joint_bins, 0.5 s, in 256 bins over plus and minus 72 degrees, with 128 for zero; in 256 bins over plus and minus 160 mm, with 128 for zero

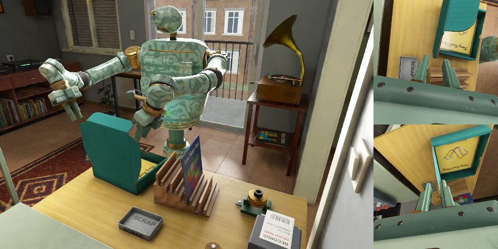R joints 64 39 -41 81 124 -119 -7, 536 -230 287, 8 47 -88, -98 18 0, 18. L joints 88 15 -75 38 139 -109 -42, 600 116 287, -8 -46 -88, -98 18 0, 28. Torso joints 496. Base. Camera 1243 522 662, -86 -31 -40, -34 94 1

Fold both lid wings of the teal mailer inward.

123 126 129 130 121 133 125 37 124 130 128 135 124 134 127 44 128 128 128 128
